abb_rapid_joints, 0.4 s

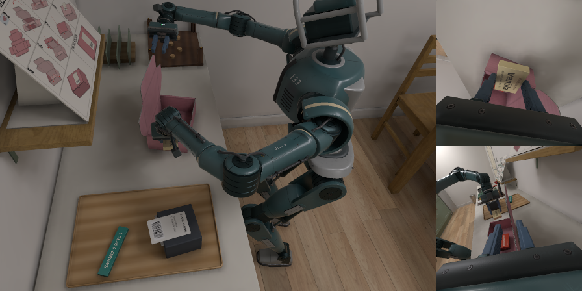R joints 83 34 -69 42 148 -86 99, 613 -174 261, -1 97 -25, 100 1 -1, 30. L joints 101 48 -107 97 112 -57 -36, 508 150 117, 11 -45 -89, 97 22 1, 51. Torso joints 335. Base. Camera 308 908 953, 3 -67 -74, -99 -11 6
T_ROB_R: MoveAbsJ [82.8,34.2,-69.2,42.3,148.3,-86.3,98.7], vmax, fine, tool0;
T_ROB_R: g_MoveTo 29.7;
T_ROB_L: MoveAbsJ [101.4,47.9,-107.1,96.7,112.0,-57.4,-35.9], vmax, fine, tool0;
T_ROB_L: g_MoveTo 51.2;
Set_torso [335.2];
Set_base [0.0,0.0,0.0];

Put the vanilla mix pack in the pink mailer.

T_ROB_R: MoveAbsJ [82.9,34.2,-69.2,42.4,148.4,-86.4,98.8], vmax, fine, tool0;
T_ROB_L: MoveAbsJ [97.6,31.0,-103.7,84.5,116.2,-59.4,-43.7], vmax, fine, tool0;
T_ROB_L: g_MoveTo 49.6;
Set_torso [334.4];
Set_base [-0.1,-0.1,0.0];
